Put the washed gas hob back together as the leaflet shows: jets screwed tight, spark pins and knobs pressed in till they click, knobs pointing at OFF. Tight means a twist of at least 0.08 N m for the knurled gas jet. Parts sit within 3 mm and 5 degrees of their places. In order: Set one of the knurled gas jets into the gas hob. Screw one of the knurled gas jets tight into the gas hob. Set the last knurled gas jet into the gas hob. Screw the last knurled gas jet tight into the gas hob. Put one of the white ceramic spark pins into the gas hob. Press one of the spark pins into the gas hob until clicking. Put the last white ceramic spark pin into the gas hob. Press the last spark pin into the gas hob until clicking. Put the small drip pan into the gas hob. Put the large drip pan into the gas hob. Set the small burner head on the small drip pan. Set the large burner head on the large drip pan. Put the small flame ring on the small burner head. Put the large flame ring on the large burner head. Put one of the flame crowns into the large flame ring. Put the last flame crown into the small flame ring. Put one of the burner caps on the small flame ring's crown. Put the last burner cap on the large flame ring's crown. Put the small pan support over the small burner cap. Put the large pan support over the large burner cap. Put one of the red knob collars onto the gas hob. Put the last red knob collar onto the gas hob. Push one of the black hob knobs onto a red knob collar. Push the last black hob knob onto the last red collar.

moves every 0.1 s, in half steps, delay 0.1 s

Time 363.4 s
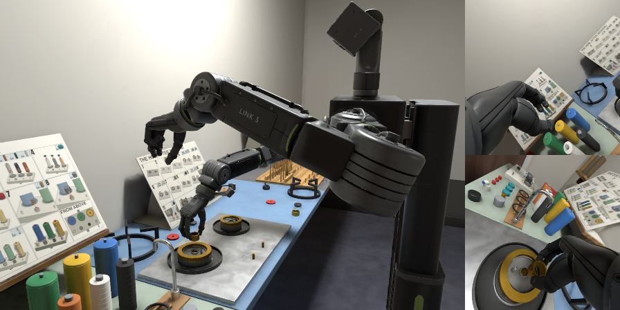C513 R473615496500600500423500437025t513520604i521557605m505557605r491536547l482535543e542563565 L466537430472594520576535445022t513478604i520444605m505444605r492466555l482467550e550527362

R503508497
Rt502511498m500495498
hold
hold
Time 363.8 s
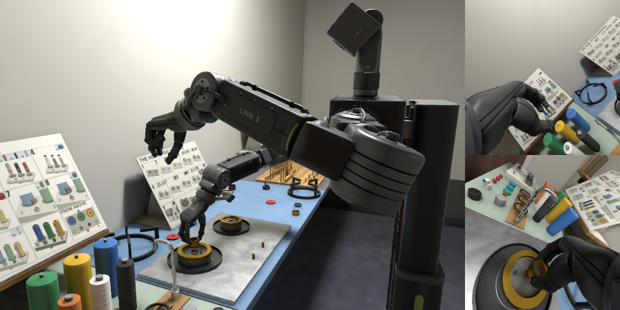C513 R473616496500600500423499437025t513520604i521557605m505557605r491536547l482535543e542563565 L466537430472594520576535445022t513478604i520444605m505444605r492466555l482467550e550527362

hold
hold
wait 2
R503518503
R503534503501500498500e499506489
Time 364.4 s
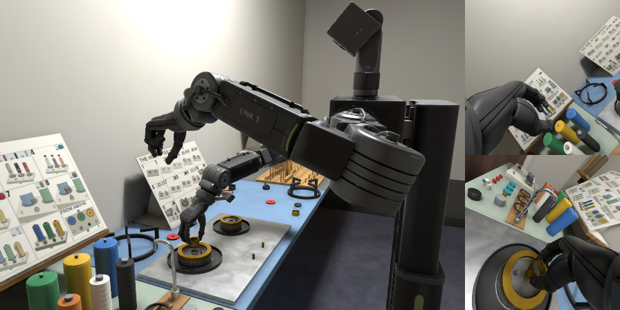C513 R473616496499600500423499437025t513519605i521557605m505557605r491536547l482535543e542563565 L466537430472594520576535445022t513478604i520444605m505444605r492466555l482467550e550527362

R503532503
hold
hold
hold
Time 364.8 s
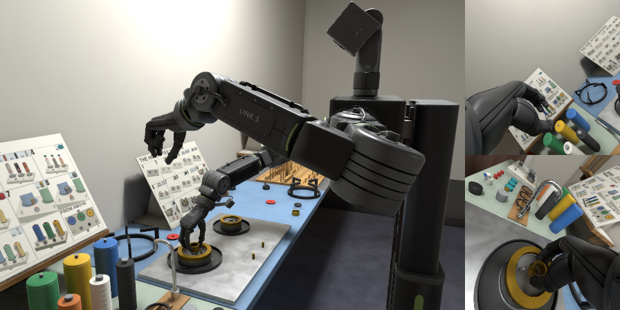C513 R473621496500600500423500437025t513519605i521557605m505557605r491536547l482535543e542564564 L466537430472594520576535445022t513478604i520444605m505444605r492466555l482467550e550527362

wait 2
R502500501
R502504499t500512498
R504508499
R504510499
R504510501
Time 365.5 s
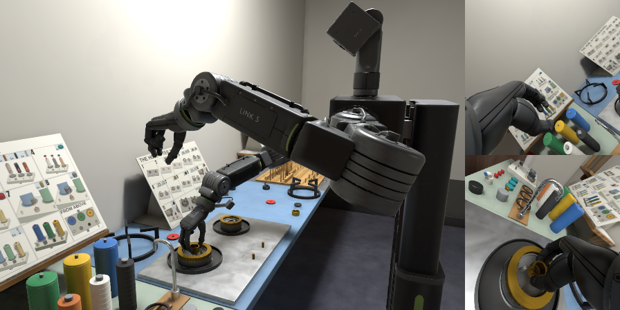C513 R473622496500600500423500437025t513519605i521557605m505557605r491536547l482535543e543565563 L466537430472594520576535445022t513478604i520444605m505444605r492466555l482467550e550527362

R502508501
R502506501
hold
hold
R502498501
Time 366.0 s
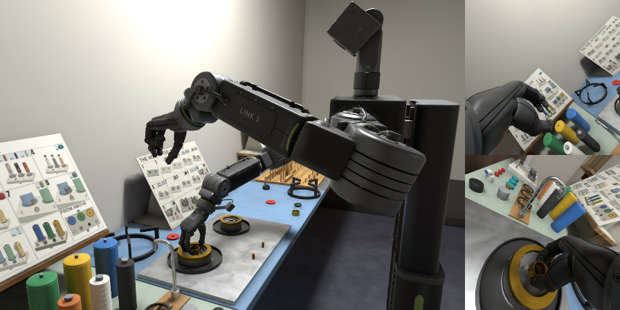C513 R473623496500600500423500437025t513519605i521557605m505557605r491536547l482535543e543565563 L466537430472594520576535445022t513478604i520444605m505444605r492466555l482467550e550527362

hold
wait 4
Rt501509498i499495499m500497499
Rt500503500i500498500m500499500
Rt500499500i500501500m500501500
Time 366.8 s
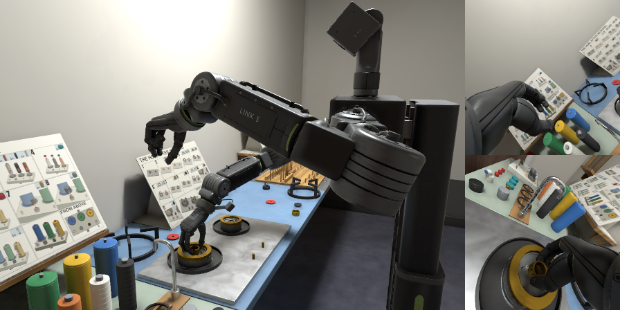C513 R473623495500600500423500437025t513519605i521557605m505557605r491536547l482535543e543565563 L466537430472594520576535445022t513478604i520444605m505444605r492466555l482467550e550527362

Rt500499500i500501500m500501500
Rt500498500i500502500m500502500
Rt500498500i500502500m500503500
Rt500496500i500504500m500504500
Rt500497500m500502500r500500501l500500501
Rt500499500m500501500r500500503l500499503
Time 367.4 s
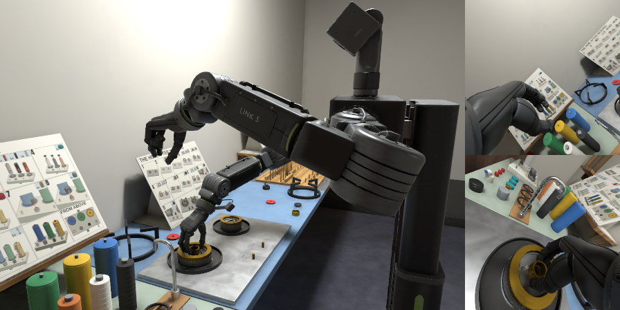C513 R473623495500600500423500437035t512514605i521562605m505562605r491536547l482535543e543565563 L466537430472594520576535445022t513478604i520444605m505444605r492466555l482467550e550527362

R503494503i499501500m500501500r500499503l501498505
R503472503t500501499r500498505
R507446506t500500499i499502500m500502500r500499504l500500503
R521436530501502502500t500496500i500505500m500505501r500501503l500500502
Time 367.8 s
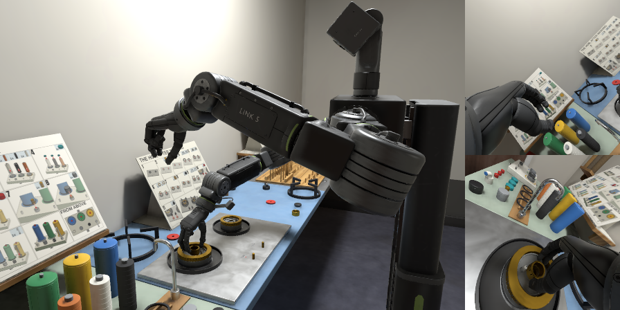C513 R473619496500600500423500437035t512515604i520563605m505563605r491534552l482533548e542564564 L466537430472594520576535445022t513478604i520444605m505444605r492466555l482467550e550527362

R540440559500504500500t500496500m500505500r500500502
R557456588500508500500l500500501
R567470603500510500500l500500501
R572480611500510500500r500500501e573484598
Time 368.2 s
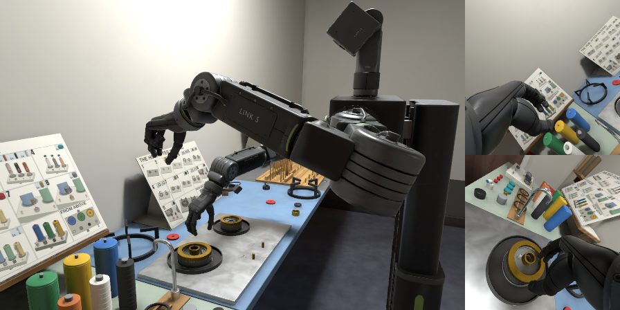C513 R481611509499600500420499440043t512511604i520567605m505568605r491534554l482533549e550561579 L466537430472594520576535445022t513478604i520444605m505444605r492466555l482467550e550527362

R573484611501510498500r500500501e580480594
R576486610501510498500e586476588
R578488608499510498500
R581490607499510498500
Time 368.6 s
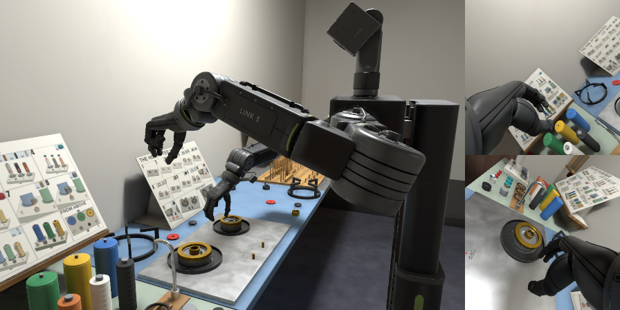C513 R494608528499600500416499445044t512511604i520567605m505568605r491534555l482533550e566558595 L466537430472594520576535445022t513478604i520444605m505444605r492466555l482467550e550527362

R583494605501510498500
R588498603501510498500
R591500599501510498500
R594502596501510498500
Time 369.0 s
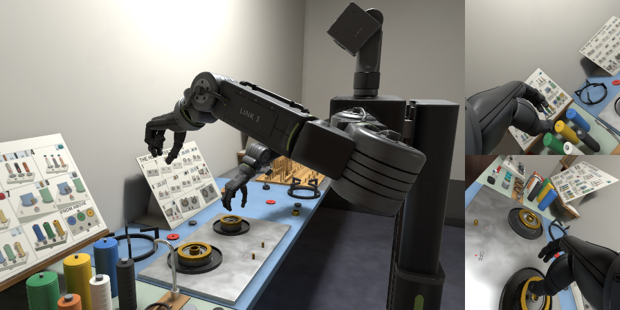C513 R507607544499600500413499450044t512511604i520567605m505568605r491534555l482533550e580554604 L466537430472594520576535445022t513478604i520444605m505444605r492466555l482467550e550527362

R597504593501510498500
R600506589501510498500
R603508588501508498500
R603510586499508498500
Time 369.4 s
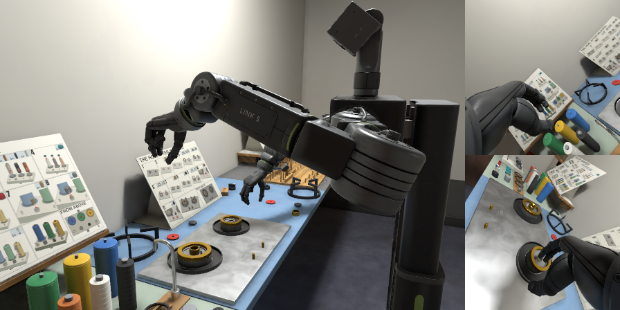C513 R526608562499600501410499456044t512511604i520567605m505568605r491534555l482533550e608544611 L466537430472594520576535445022t513478604i520444605m505444605r492466555l482467550e550527362

R604512582498508499500
R604512582500508500500
R607512581501508498500
R607512581501508498500
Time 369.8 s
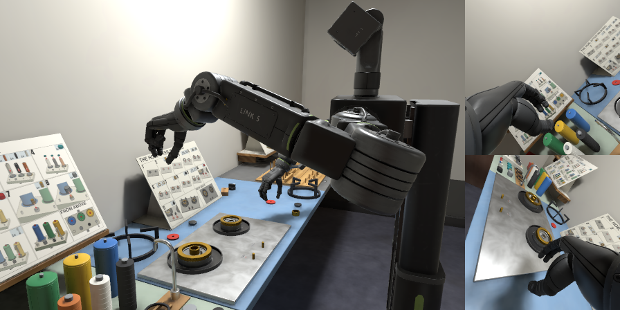C513 R545610577499600500408499460044t512511604i520567605m505568605r491534555l482533550e627531609 L466537430472594520576535445022t513478604i520444605m505444605r492466555l482467550e550527362

R605514580501510498500e574436470
R601522577500510500500e560448471
R594532573500508500500e546466475
R568546554e524494488
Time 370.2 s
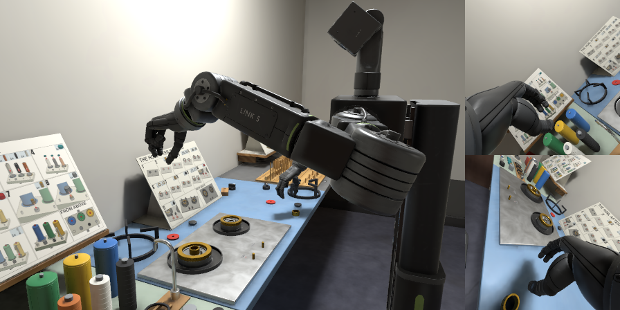C513 R561613589499600500406499465044t512511604i520567605m505568605r491534555l482533550e637523605 L466537430472594520576535445022t513478604i520444605m505444605r492466555l482467550e550527362

R539554531
R515542512
hold
hold
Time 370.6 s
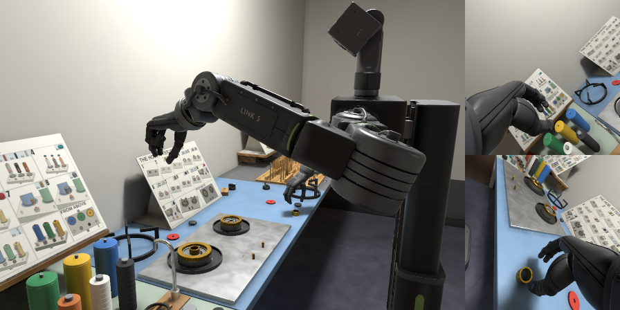C513 R567621595499600500406499466044t512511604i520567605m505568605r491534555l482533550e639523604 L466537431472594520576535445022t513478604i520444605m505444605r492466555l482467550e550527362

R502500499
hold
R502500499500502500500
hold
